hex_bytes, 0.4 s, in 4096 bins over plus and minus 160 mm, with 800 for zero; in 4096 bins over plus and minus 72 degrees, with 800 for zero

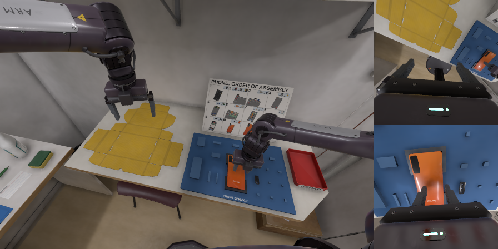R 248 653 318, 0 100 0, 98 0 -21, 45. L -176 365 379, 0 100 0, 99 0 13, 110. Base. Camera 703, 0 74 67, 100 0 0

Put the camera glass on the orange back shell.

749B29840800800800C6B7F18057FA7FF8048000007FB8017FF
